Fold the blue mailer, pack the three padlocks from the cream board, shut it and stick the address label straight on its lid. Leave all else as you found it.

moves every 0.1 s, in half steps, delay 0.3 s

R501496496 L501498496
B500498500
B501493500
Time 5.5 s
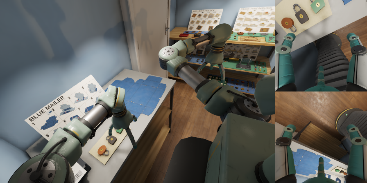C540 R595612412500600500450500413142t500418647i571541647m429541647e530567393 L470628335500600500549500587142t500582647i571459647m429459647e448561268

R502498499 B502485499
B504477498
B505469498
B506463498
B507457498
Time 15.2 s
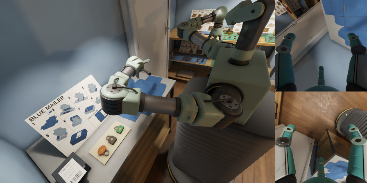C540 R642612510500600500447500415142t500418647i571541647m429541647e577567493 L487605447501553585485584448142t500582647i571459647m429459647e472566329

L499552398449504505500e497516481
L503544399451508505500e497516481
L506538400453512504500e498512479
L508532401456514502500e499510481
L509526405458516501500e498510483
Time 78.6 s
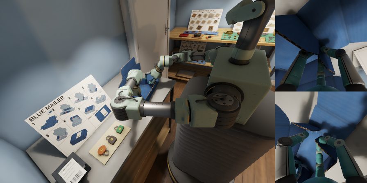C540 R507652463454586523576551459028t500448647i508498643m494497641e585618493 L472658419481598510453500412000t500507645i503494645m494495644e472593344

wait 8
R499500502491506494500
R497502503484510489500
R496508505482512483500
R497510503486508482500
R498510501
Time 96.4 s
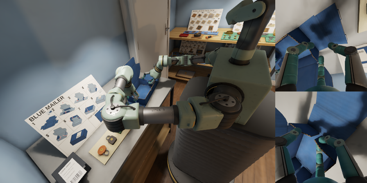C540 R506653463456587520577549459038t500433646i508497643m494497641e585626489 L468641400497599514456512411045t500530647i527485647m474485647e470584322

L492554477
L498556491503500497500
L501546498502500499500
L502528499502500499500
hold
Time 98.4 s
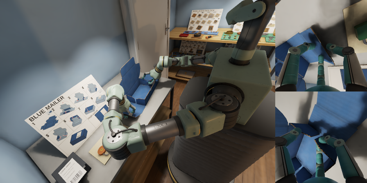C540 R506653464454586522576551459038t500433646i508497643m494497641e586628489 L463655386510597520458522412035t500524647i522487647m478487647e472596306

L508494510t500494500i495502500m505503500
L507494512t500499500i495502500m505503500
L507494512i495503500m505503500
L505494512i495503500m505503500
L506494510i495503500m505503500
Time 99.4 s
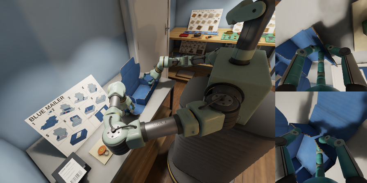C540 R506653464453586522575552460038t500433646i508497643m495497641e586628489 L465653390510597520458522412011t500519647i510494647m491495647e471595309

L507492512t500489495i487507491m514507490
L508484515498500501500t500478489i475514479m526514478
L509472519493500504500t500470482i467518466m535519465
L512458524488500507500t500473483i468517468m533518466
L514448531483500508500i468517468m534519466
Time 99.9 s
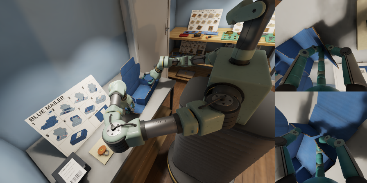C540 R506653464453586522575552460038t500433646i508497643m495497641e586628489 L466652392510597520458522412003t500517646i506498646m495498647e471594311

L517446536481500509500
L521446543481500509500t500477485
L526450549481500509500i468517469
L529454554481500509500
L530462558481500509500
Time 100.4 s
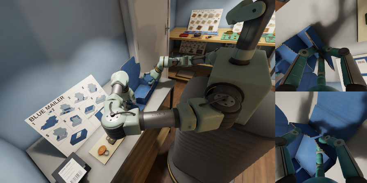C540 R506653464453586522575552460038t500433646i508497643m495497641e586628489 L469644398506599512457513411000t500512643i505499645m496499646e470587319

L533468561481500509500
L532476565483500508500
L534482565483500508500
L534490565483500508500
L533494563483500508500
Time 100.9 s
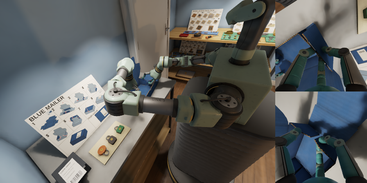C540 R505653464453586522575552460038t500433646i508497643m495497641e586628489 L474636408499600498457498410000t500511643i505499645m496499646e471576337

L525498546
hold
L506502508499500502500
hold
hold
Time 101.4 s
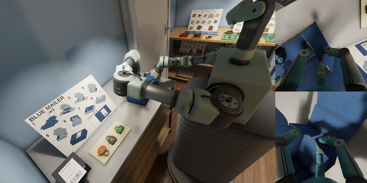C540 R506653464453586522575552460038t500433646i508497643m494497641e586628489 L479634420494599487457486411000t500511643i505498645m496499646e477570356

hold
hold
L501498498500500500500
hold
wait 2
Lt500481488i470516472m531517470
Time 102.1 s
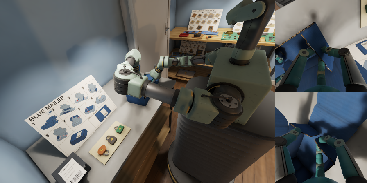C540 R506653464453586522575552460038t500433646i508497643m494497641e586628489 L479634420493599487458485411000t500511642i505498645m496498646e478569358

Lt500495496i487507487m514507486
Lt500516503i514491500m486491499
Lt500525504i528483502m472484501
Lt500529505i528484503m471484503
Lt500523502
Lt500515500i509495500m491494500
Li503498500
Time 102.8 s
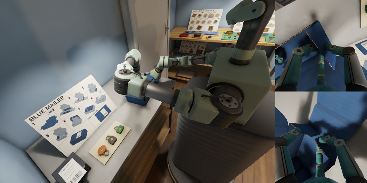C540 R506653464453586522575552460038t500433646i508497643m494497641e586628489 L479634420493599487458485411032t500528646i520489646m481490646e478569358

L499496496t500502500
L495490488501500498500t500494500
L491480479502502499500t500491500i499500500
L488470468504508499500t500492500
L486466461509516498500t500495500
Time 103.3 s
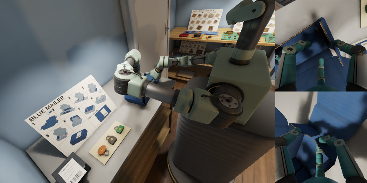C540 R506653464453586522575552460038t500433646i508497643m494497641e586628489 L479634420493599487458485411067t500548647i534481647m467481646e478569358

L485464456513526499500
L485468455516536500500
L487470455518542501500
L488474453518546501500
L487478449516546502500
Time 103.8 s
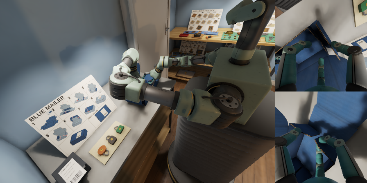C540 R506653464453586522575552460038t500433646i508497643m494497641e586628489 L477629414493599493449490414061t500539647i533481647m467481646e476568349

L485486442515548504500
L483496433512548508500
L479504424510548509500
L479510418506548510500
R500506500499500498500 L476512415505548512500
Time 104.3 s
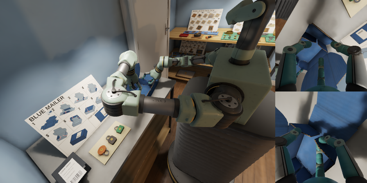C540 R506653464453586522575552459038t500433646i508497643m494497641e586628489 L474625404491599507425498434061t500538647i533481647m467481646e471571332

L476514415505548514500
R502508499500500500500 L476520421504548516500
L478532436504548516500
L481548455504546518500e512572439
L485560477505546518500
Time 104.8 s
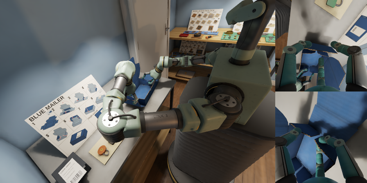C540 R505653464453585522575552460038t500433646i508497643m495497641e586628489 L469627388487598516408494462061t500538647i533481647m467481646e471580312

R502506501 L493560502507544519500
L506544533512544518500
L517524559516542517500
L526508578519540515500
L529502585521538516500
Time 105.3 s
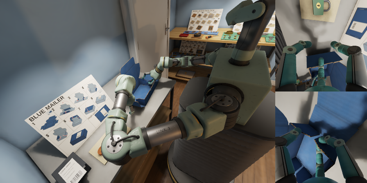C540 R505653463452585523575553460038t500433646i508497643m494497641e586629489 L465637382482595524402484493061t500538647i533481647m467481646e473593299

L531500585520538518500m501500500
L530502581520536518500
L529502576518534519500
L528506574516532519500
L529508570515530521500
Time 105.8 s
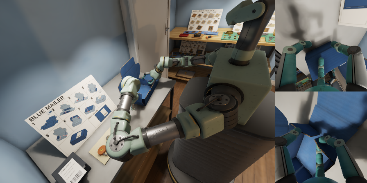C540 R505653464452585523575553460038t500433646i508497643m494497641e586629489 L470639397481589541405472517060t500538647i533481647m467481646e473602305

L528510566513526520500m499499501
L530512558509518521500
L531514552503510519500m495498502
L534516544497500520500m493496502e505522566
L530514535493496519500m493495502
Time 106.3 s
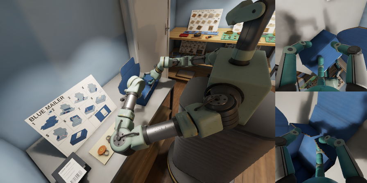C540 R505653464452585523575553460038t500433646i508497643m494497641e586629489 L475640412479582554416457532056t500538647i533481647m472483645e473610313

L521510520m494495502
Lm496495501
hold
Lm499496500
Li498499500
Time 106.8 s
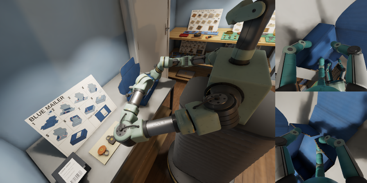C540 R506653464452585523575553460038t500433646i508497643m494497641e587629489 L480643419471580553421449534062t500538647i534482647m465482647e474614324

Lm501497500
Lt500497500i498498500m503499500
L506506500494494507500t500489500i499499500m511505500
L509514498485488517500t500488500m512506500
L511520499480484521500t500488500m512506499
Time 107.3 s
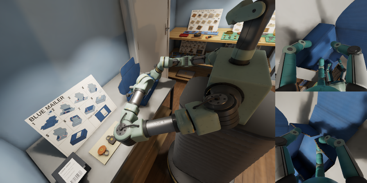C540 R506653464452585523575553460038t500433646i508497643m494497641e587629489 L480643419470580552422448534063t500538647i534482647m464480647e474614325

L511524497479484523500t500489500m513506499
L509526496482484522500t500495500m511505499
L508526494485486519500t500495500m506502500
L506524493486486515500m506502500
L504522493488488513500t500493498i491504498m507503497
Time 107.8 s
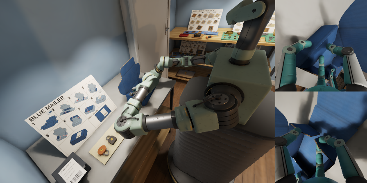C540 R506653464452585523575553460038t500433646i508497643m494497641e587629489 L481647418456580540425443534041t500521647i534482647m478489647e474611334

L502518492489490509500t500483492i477513492m520510489
L499516487492492506500t500471484i465520482m531517477
L497510487493494502500t500470481i464520479m529516476
L496508484t500476485i468517481m518510486
L496504484496496501500t500481489i472514486m514508490
